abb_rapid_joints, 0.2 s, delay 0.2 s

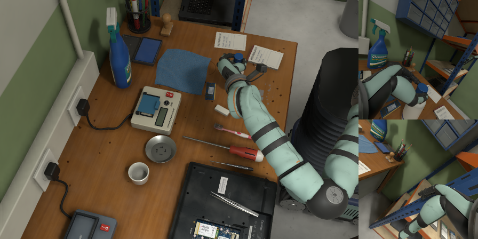R joints 105 114 -50 127 -111 93 -161, 487 -321 213, 0 0 -100, 100 0 0, 81, tips 13 -10 103, 18 89 104, 3 90 105. L joints 41 83 -6 121 137 -45 48, 510 164 156, -27 -87 -40, -96 29 0, 11, tips 12 -23 104, 13 -55 105, 5 -38 52. Torso joints 64. Camera 471 926 1003, 14 -52 -84, -97 -26 -1
T_ROB_R: MoveAbsJ [105.1,113.6,-50.3,127.4,-110.7,92.5,-161.1], vmax, fine, tool0;
T_ROB_R: g_MoveTo 80.6;
T_ROB_R: Set_thumb [12.6,-10.3,103.3];
T_ROB_R: Set_index [17.8,89.0,104.3];
T_ROB_R: Set_middle [3.4,89.6,105.3];
T_ROB_L: MoveAbsJ [40.9,82.7,-6.0,120.7,137.4,-45.4,48.0], vmax, fine, tool0;
T_ROB_L: g_MoveTo 10.9;
T_ROB_L: Set_thumb [12.5,-22.9,104.0];
T_ROB_L: Set_index [13.0,-55.1,104.8];
T_ROB_L: Set_middle [5.5,-37.8,52.5];
Set_torso [64.0];

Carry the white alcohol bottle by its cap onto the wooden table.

T_ROB_R: MoveAbsJ [105.1,113.7,-50.3,127.5,-110.7,92.4,-161.0], vmax, fine, tool0;
T_ROB_L: MoveAbsJ [39.0,77.6,-9.4,121.2,134.6,-45.8,43.6], vmax, fine, tool0;
T_ROB_L: g_MoveTo 0.0;
T_ROB_L: Set_thumb [13.8,-38.2,99.2];
T_ROB_L: Set_index [15.1,-40.5,100.1];
T_ROB_L: Set_middle [5.5,-37.8,52.4];
